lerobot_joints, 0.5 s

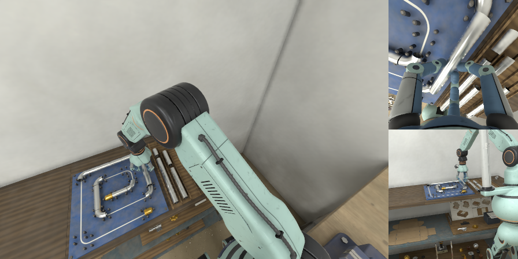R joints -22 42 90 -6 39 116, 512 208 855, 5 0 -100, 1 -100 0, 21, tips 0 -24 146, 11 11 143, -11 11 143. Torso joints 276. Base. Camera 45 173 1529, 63 -32 -71, -45 -89 0
{"j1.pos": -21.6, "j2.pos": 41.6, "j3.pos": 89.5, "j4.pos": -6.1, "j5.pos": 39.1, "j6.pos": 115.6, "grip.pos": 15, "thumb_x.pos": 0.0, "thumb_y.pos": -24.0, "thumb_z.pos": 146.1, "index_x.pos": 11.0, "index_y.pos": 11.1, "index_z.pos": 142.9, "middle_x.pos": -11.3, "middle_y.pos": 11.0, "middle_z.pos": 142.9, "t1.pos": 276.3, "forward.pos": 0.0, "left.pos": 0.0, "turn_left.pos": 0.0}

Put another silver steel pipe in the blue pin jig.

{"j1.pos": -21.2, "j2.pos": 45.3, "j3.pos": 86.0, "j4.pos": -4.7, "j5.pos": 41.4, "j6.pos": 114.1, "grip.pos": 4, "thumb_x.pos": 0.0, "thumb_y.pos": -11.4, "thumb_z.pos": 141.1, "index_x.pos": 6.6, "index_y.pos": 4.0, "index_z.pos": 139.6, "middle_x.pos": -6.2, "middle_y.pos": 3.0, "middle_z.pos": 139.0, "t1.pos": 276.3, "forward.pos": 0.0, "left.pos": 0.0, "turn_left.pos": 0.0}
